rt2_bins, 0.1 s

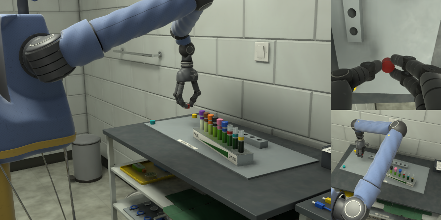R 792 9 125, 1 0 -100, -99 13 -1, 13, tips 0 -18 175, 15 18 177, -15 18 178. Camera -297 -1522 523, 52 83 -22, 84 -54 -3

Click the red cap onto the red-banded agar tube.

0 124 110 135 128 128 127 255 128 128 128 128 128 128 128 128 128
